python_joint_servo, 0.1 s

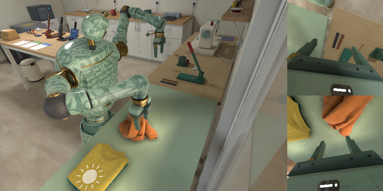R joints 121 37 -100 99 -111 106 -153, 536 -167 943, 1 1 -100, 0 100 1, 66. L joints 43 135 -27 124 159 -88 37, 325 436 1021, 3 -10 -99, -8 99 -10, 110. Torso joints 204. Base. Camera 835 -614 1492, -43 68 -59, 86 51 -4
right.servo_j([2.120, 0.642, -1.741, 1.724, -1.935, 1.858, -2.676])
right.gripper.move(0.066)
left.servo_j([0.751, 2.352, -0.472, 2.165, 2.773, -1.539, 0.642])
left.gripper.move(0.110)
torso.move(0.204)
base.move(0.000, 0.000, 0.000)

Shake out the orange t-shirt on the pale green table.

right.servo_j([2.121, 0.640, -1.741, 1.721, -1.935, 1.860, -2.677])
left.servo_j([0.830, 2.236, -0.541, 2.157, 2.753, -1.547, 0.735])
